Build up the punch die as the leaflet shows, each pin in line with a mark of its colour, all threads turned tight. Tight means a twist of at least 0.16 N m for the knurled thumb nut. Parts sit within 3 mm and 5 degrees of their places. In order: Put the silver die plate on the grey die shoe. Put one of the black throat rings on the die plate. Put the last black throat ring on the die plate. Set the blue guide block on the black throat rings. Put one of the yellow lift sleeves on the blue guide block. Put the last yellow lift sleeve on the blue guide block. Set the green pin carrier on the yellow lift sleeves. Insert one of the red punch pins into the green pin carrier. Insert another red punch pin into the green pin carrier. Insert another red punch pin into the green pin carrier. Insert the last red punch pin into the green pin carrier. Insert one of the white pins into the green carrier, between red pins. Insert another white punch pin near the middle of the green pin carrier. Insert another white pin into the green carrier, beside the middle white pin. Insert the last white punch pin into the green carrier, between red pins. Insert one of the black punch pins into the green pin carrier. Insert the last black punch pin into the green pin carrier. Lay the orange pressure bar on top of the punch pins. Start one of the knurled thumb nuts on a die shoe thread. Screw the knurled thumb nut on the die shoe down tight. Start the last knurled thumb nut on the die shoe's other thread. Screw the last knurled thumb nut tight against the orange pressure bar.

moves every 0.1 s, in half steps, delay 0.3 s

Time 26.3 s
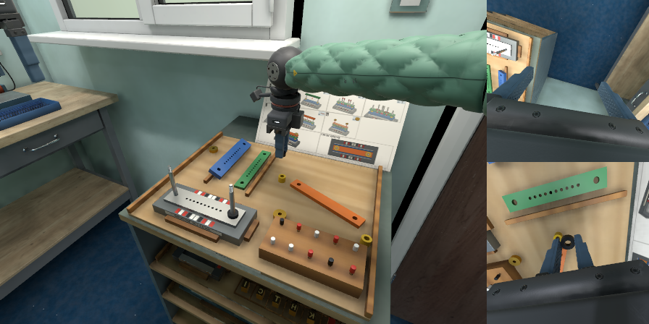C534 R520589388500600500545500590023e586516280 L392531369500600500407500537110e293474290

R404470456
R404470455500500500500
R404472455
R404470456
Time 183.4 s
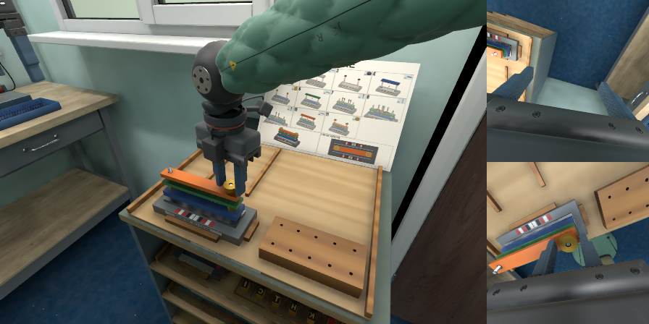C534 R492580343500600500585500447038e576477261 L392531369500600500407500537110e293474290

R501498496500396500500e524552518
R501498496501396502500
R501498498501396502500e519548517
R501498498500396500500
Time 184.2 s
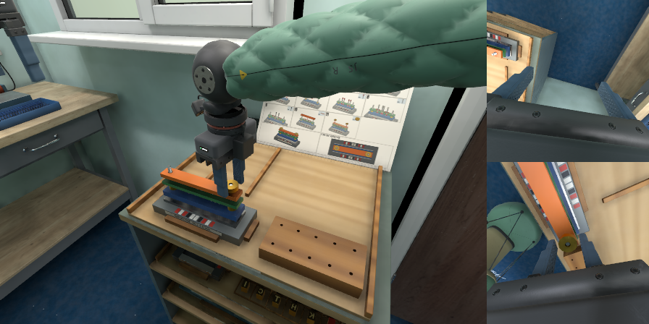C534 R492580343500600500552500585038e589498266 L393531369500600500407500537110e293474290

R501498498500396500500e510540514
R501498498500396500500
R499496496500398500500e506536515
R501498498500396500500
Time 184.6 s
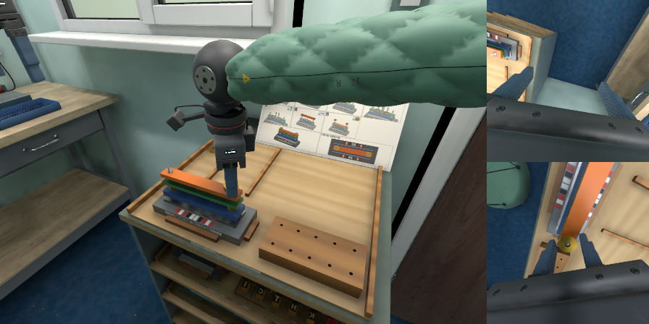C534 R492580343500600500476500597038e592506268 L393531369500600500407500537110e293474290

R501498498500396500500e504538515
R501498498500396500500e504534513
R501498498500400500500
R501498498500416500500e501530512
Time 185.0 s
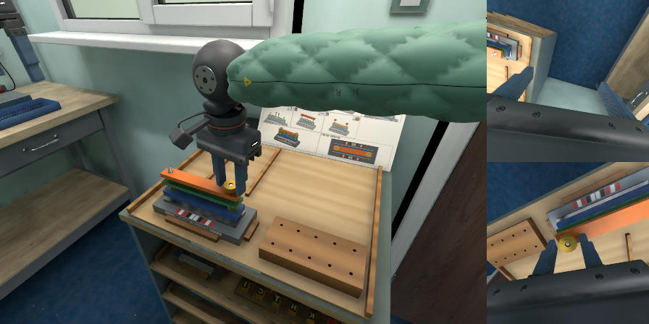C534 R492580343500600500414500551038e594513270 L393531369500600500407500537110e293474290

R501498498500434500500
R499498498502462501500
hold
hold
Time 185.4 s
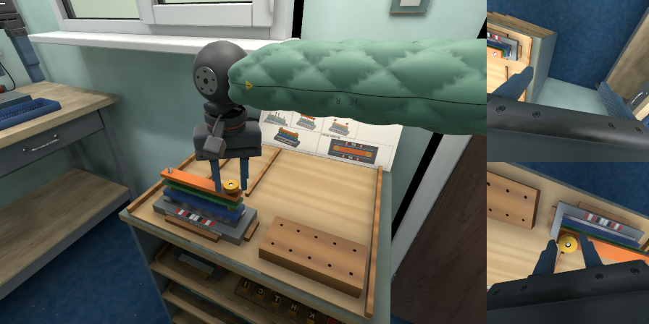C534 R492580343500600500401500484038e596520271 L393531369500600500407500537110e293474290

hold
R501498498500500500477
hold
hold
hold
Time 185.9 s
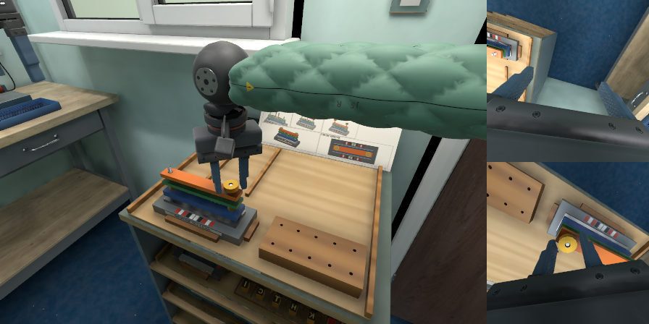C534 R492580343500600501403500474038e596521271 L393531369500600500407500537110e293474290

hold
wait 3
R501498498500528500500e493492504
R501498498500560500500
R501496498500582500500
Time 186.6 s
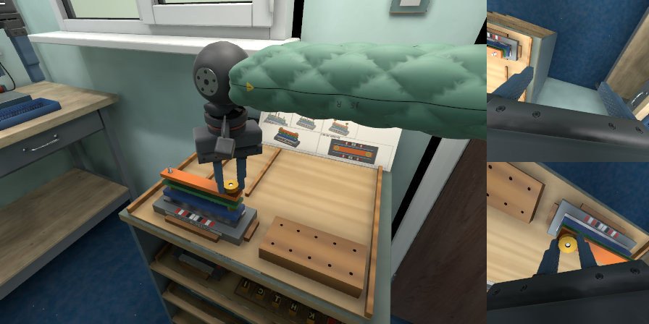C534 R492580343500600500404500474029e596521271 L393531369500600500407500537110e293474290

R501496498498596501500e490476501
R501496496500602500500
R501496498500602500500e489472499
R501496498500604500500
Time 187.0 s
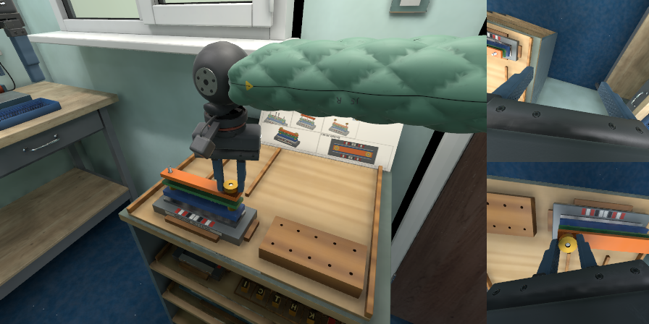C534 R492580343500600500402500522029e595518271 L393531369500600500407500537110e293474290

R501496498500604500500e487472499
R499496498500604500500
R499496498500604500500e484470501
R499496498500604500500
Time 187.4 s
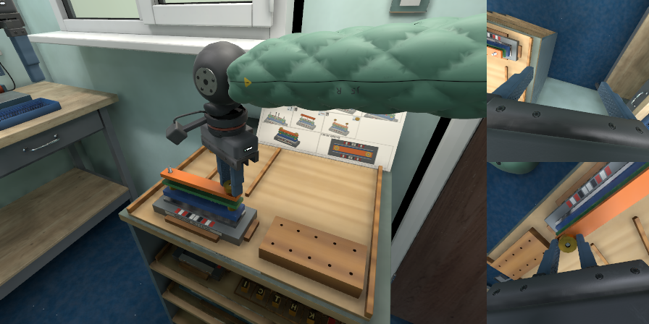C534 R492580343500600500446500584029e594511269 L393531369500600500407500537110e293474290

R499496498500602500500e483470499
R499496498500604500500
R499496498500604500500e481466499
R501496498500604500500
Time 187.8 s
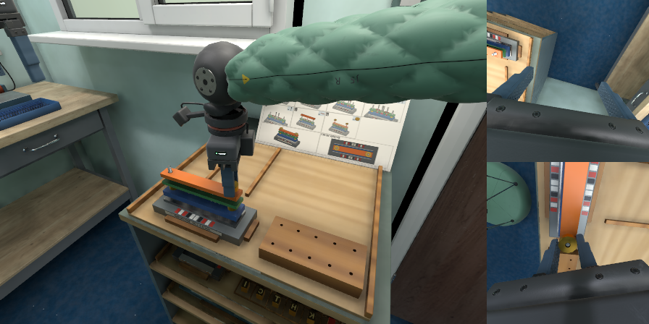C534 R492580343500600500523500597029e591504267 L393531369500600500407500537110e293474290

R501496498500604500500e477464498
R499496498500602500500
R499496498500604500500e470460498
R499496498500602500500
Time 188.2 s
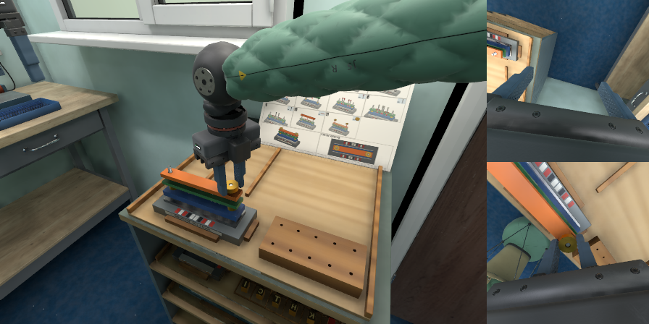C534 R492580343500600500585500553029e587495265 L392531369500600500407500537110e293474290

R501496498500606500500e468458497
R501496498500604500500
R499496498500604500500
R499496498500602500500e456454498
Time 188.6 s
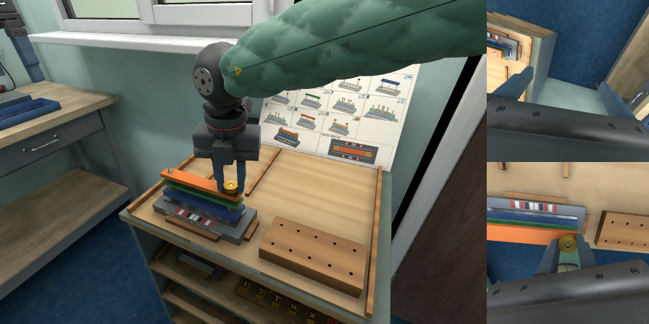C534 R492580343500600500597500477029e582486263 L393531369500600500407500537110e293474290

R499494498500606500500
R499494498500602500500
R499494498500602500500
R501494498500586500500e446456499
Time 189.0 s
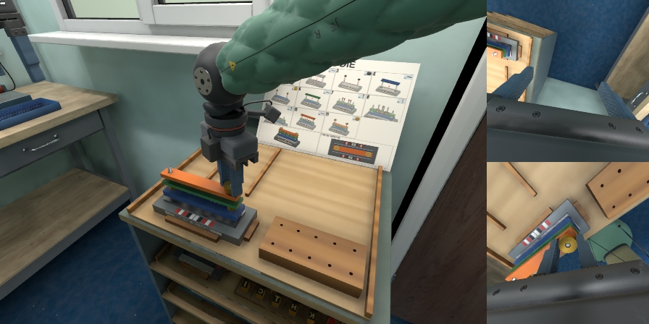C534 R492581343500600500552500415029e574475261 L393531369500600500407500537110e293474290

R501494498500566500500
R501494498500538500500
R501494498500512500510
R501494498500500500509
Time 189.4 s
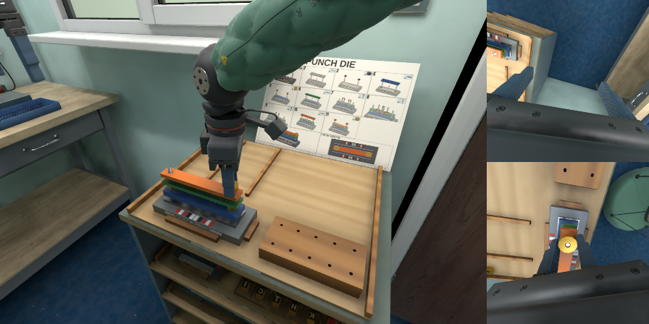C534 R492581343499600500485500401029e563464258 L392531369500600500407500537110e293474290

hold
hold
hold
hold
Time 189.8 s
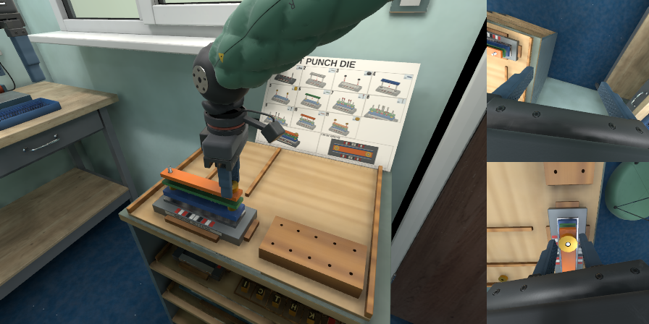C534 R492580343500600500475500403038e560461257 L393531369500600500407500537110e293474290

R501498498500472500500
R501498498502440499500
R503498497500418500500
R503498497500404500500
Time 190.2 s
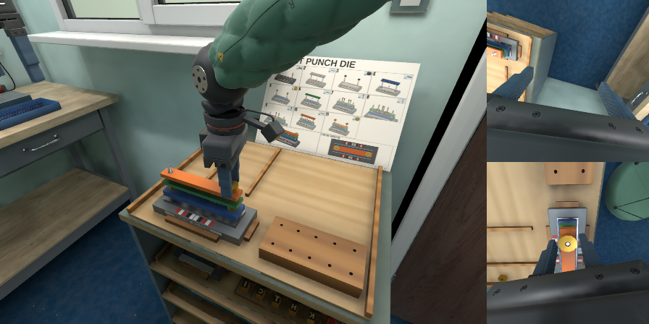C534 R492580343500600500478500402038e560461257 L392531369500600500407500537110e293474290

R501498498500400500500
R499498496500396500500
R499498496500396500500e540558522
R501498498501396502500
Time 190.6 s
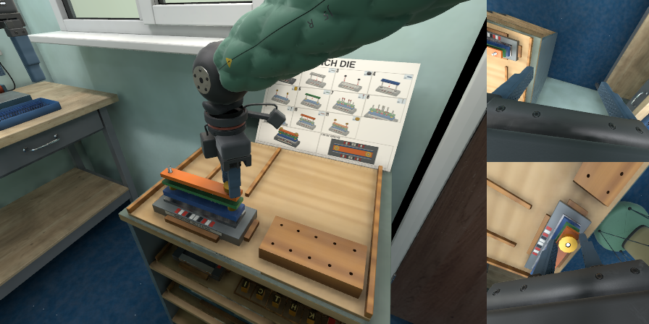C534 R492580343500600500541500409038e570470259 L393531369500600500407500537110e293474290

R501498498501396502500e533556520
R501498498502396499500
R499496498502398499500
R501498498500398500500e520550519
